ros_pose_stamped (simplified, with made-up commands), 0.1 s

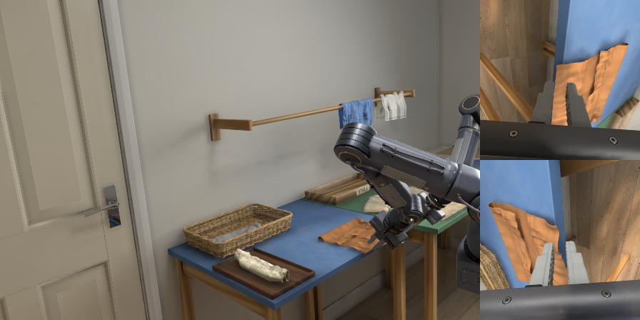R 443 -123 42, 66 16 -74, -75 0 -66, 14. L 445 100 44, 66 -18 -73, 74 0 67, 14. Base. Camera -284 1241 631, 76 -62 -20, -65 -76 -9
right_pose: {position: {x: 0.4426, y: -0.1231, z: 0.0424}, orientation: {x: -0.678, y: 0.639, z: -0.197, w: 0.304}}
right_gripper: {position: 0.0140}
left_pose: {position: {x: 0.4453, y: 0.1004, z: 0.0439}, orientation: {x: 0.679, y: 0.635, z: 0.194, w: 0.314}}
left_gripper: {position: 0.0139}
base: {forward: 0.0000, left: 0.0000, turn_left: 0.000}

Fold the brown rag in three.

right_pose: {position: {x: 0.4461, y: -0.1230, z: 0.0403}, orientation: {x: -0.679, y: 0.640, z: -0.195, w: 0.303}}
left_pose: {position: {x: 0.4489, y: 0.1004, z: 0.0419}, orientation: {x: 0.679, y: 0.635, z: 0.193, w: 0.313}}
base: {forward: 0.0019, left: 0.0000, turn_left: 0.000}
